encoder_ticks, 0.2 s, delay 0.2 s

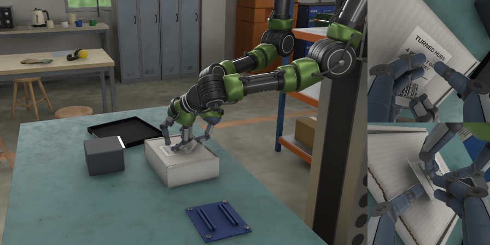R joints -15 -5 88 31 -63 10, 542 -28 92, 80 33 -51, 60 -44 67, 12, tips 0 -15 146, 12 14 146, -12 14 146. L joints -16 14 69 50 -44 116, 603 -17 83, 18 -25 -95, 55 -78 31, 12, tips 0 16 145, 12 -12 145, -12 -13 145. Torso joints 816. Base. Camera 977 989 562, -36 -86 -36, -92 38 -1
1877,1986,3054,2400,1329,2156,12,0,-15,146,12,14,146,-12,14,146,1866,2202,2838,2618,1553,3368,12,0,16,145,12,-12,145,-12,-13,145,816,0,0,2048

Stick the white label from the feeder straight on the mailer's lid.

1877,1988,3052,2401,1329,2155,13,0,-15,145,12,14,147,-12,14,147,1865,2205,2826,2626,1557,3359,16,0,17,145,12,-16,147,-12,-17,147,816,0,0,2048
